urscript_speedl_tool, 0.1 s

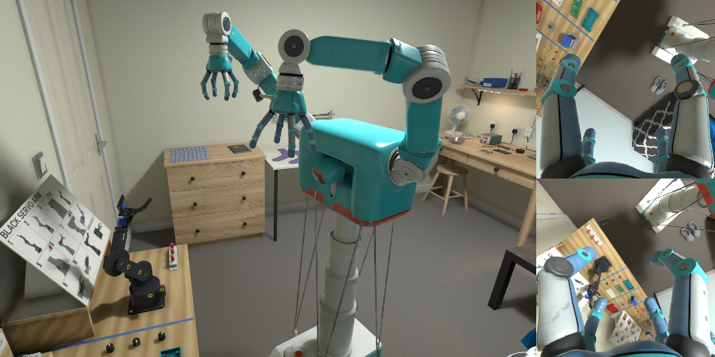R -158 139 1085, 0 100 0, 50 0 -86, 85, tips 0 -53 123, 46 0 123, 0 46 123, -46 0 123. L 37 207 718, -9 99 -8, -18 6 98, 126, tips 0 73 123, 73 0 123, 0 -73 123, -73 0 123. Base. Camera 1595, 0 38 93, 100 0 0

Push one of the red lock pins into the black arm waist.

speedl(in_tool([0.004, 0.000, -0.001, 0.00, 0.00, 0.00]), a=5) # right
rq_move(118) # right
set_thumb([0.000, 0.020, -0.001]) # right
set_index([-0.045, 0.000, -0.001]) # right
set_middle([0.000, -0.045, -0.001]) # right
set_ring([0.045, 0.000, -0.001]) # right
speedl(in_tool([0.028, 0.032, 0.225, -0.01, 0.03, 0.58]), a=5) # left
rq_move(0) # left
set_thumb([0.000, 0.000, 0.000]) # left
set_index([0.000, 0.000, 0.000]) # left
set_middle([0.000, 0.000, 0.000]) # left
set_ring([0.000, 0.000, 0.000]) # left
set_base([0.000, 0.000, 0.00])
